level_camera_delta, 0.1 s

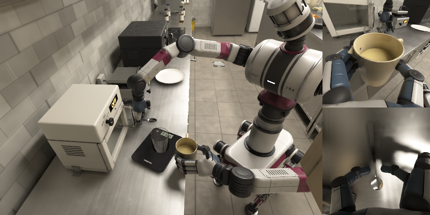R -152 712 785, 0 100 -1, 14 1 99, 21, tips 0 -22 129, 23 98 133, 0 17 130, -23 98 133. L 60 631 482, -68 24 70, 72 0 70, 76, tips 0 49 145, 23 -43 146, 0 -44 146, -23 -45 147. Camera 718, -4 63 78, 100 6 0

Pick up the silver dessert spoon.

R500504500500500500501t500500500i500506494m500502501r500504496 L500499500500500500485t500471496i500516498m500516498r500516499
